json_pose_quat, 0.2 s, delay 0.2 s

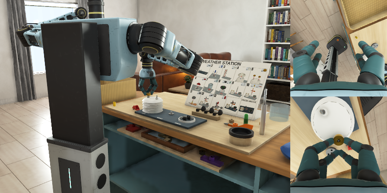R 431 -22 980, 0 0 -100, -69 73 0, 18, tips 18 -17 130, 19 18 130, -19 5 130, -19 -4 131. L 369 356 1187, 0 0 -100, 73 -68 0, 94, tips 19 55 131, 19 -55 131, -19 -55 131, -19 55 131. Base. Camera -804 -668 1292, 86 46 -23, 47 -88 -2
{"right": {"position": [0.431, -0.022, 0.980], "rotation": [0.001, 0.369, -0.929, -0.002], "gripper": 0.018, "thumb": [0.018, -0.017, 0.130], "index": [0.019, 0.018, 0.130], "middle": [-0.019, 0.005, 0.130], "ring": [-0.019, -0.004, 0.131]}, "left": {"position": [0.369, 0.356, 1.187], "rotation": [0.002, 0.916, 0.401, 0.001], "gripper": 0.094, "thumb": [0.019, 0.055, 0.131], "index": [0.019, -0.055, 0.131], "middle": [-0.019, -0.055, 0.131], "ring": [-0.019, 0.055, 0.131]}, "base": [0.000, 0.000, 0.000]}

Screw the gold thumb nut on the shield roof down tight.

{"right": {"position": [0.430, -0.021, 0.980], "rotation": [0.002, 0.401, -0.916, -0.001], "gripper": 0.003, "thumb": [0.019, 0.011, 0.115], "index": [0.018, -0.025, 0.099], "middle": [-0.019, -0.033, 0.096], "ring": [-0.019, 0.037, 0.094]}, "left": {"rotation": [0.001, 0.916, 0.401, 0.001], "gripper": 0.095, "thumb": [0.019, 0.056, 0.131], "index": [0.019, -0.055, 0.130]}}
